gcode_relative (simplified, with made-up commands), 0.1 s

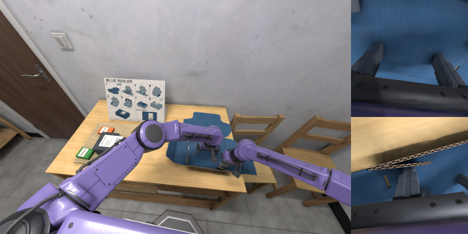R 435 -195 27, 0 29 -96, -1 96 29, 0. L 507 -113 16, 8 0 -100, -1 100 0, 94. Base. Head 9 48. Camera 124 13 730, 66 10 -74, 16 -99 0

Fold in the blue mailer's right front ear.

T1 G91 G1 X8.4 Y-7.4 Z1.5
T2 G91 G1 X0.0 Y0.0 Z0.0 A0.0 B0.0 C0.0 S94.0
